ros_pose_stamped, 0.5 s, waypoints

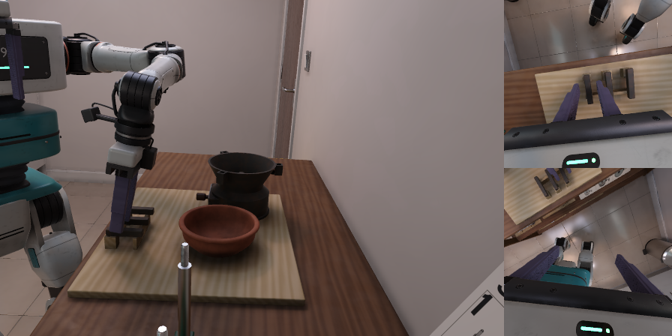R 283 -114 298, 0 0 -100, 0 -100 0, 128. L 502 13 74, -14 -10 -99, -58 81 0, 38. Base. Camera 1084 -424 436, -51 79 -32, 83 56 7
right_pose: {position: {x: 0.2829, y: -0.1137, z: 0.2978}, orientation: {x: -1.000, y: 0.000, z: 0.000, w: 0.001}}
right_gripper: {position: 0.1280}
left_pose: {position: {x: 0.5024, y: 0.0130, z: 0.0739}, orientation: {x: 0.305, y: -0.949, z: 0.027, w: 0.082}}
left_gripper: {position: 0.0384}
base: {forward: 0.0000, left: 0.0000, turn_left: 0.000}

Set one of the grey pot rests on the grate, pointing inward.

right_pose: {position: {x: 0.2826, y: -0.1139, z: 0.2975}, orientation: {x: -1.000, y: 0.000, z: -0.001, w: 0.001}}
left_pose: {position: {x: 0.5024, y: 0.0132, z: 0.0548}, orientation: {x: 0.312, y: -0.946, z: 0.029, w: 0.083}}
base: {forward: -0.0007, left: 0.0000, turn_left: 0.000}
